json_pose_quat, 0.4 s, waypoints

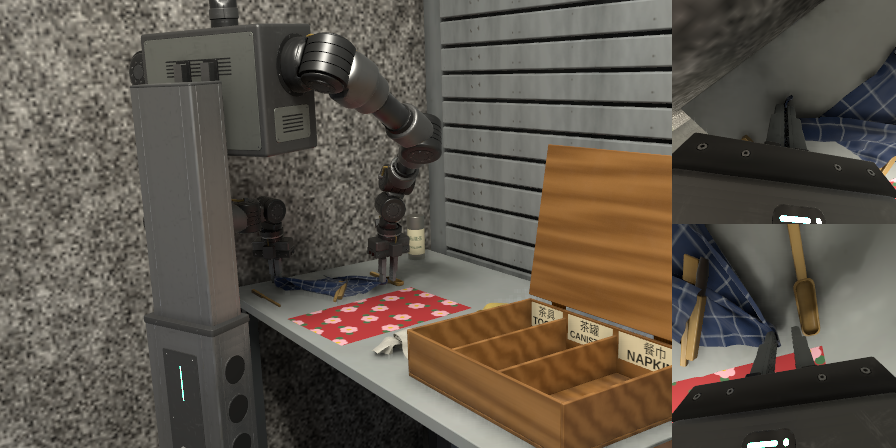R 529 -91 31, 6 13 -99, 91 -42 0, 22. L 397 205 27, 10 4 -99, 34 -94 0, 3. Base. Camera -1256 -1229 639, 79 58 -21, 58 -81 -6
{"right": {"position": [0.529, -0.091, 0.031], "rotation": [0.036, -0.842, -0.535, -0.060], "gripper": 0.022}, "left": {"position": [0.397, 0.205, 0.027], "rotation": [0.011, -0.984, -0.171, -0.052], "gripper": 0.003}, "base": [0.000, 0.000, 0.000]}

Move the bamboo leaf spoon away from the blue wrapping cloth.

{"right": {"position": [0.508, -0.081, 0.071], "rotation": [0.028, -0.843, -0.535, -0.048], "gripper": 0.043}, "left": {"position": [0.397, 0.204, 0.027], "gripper": 0.006}}
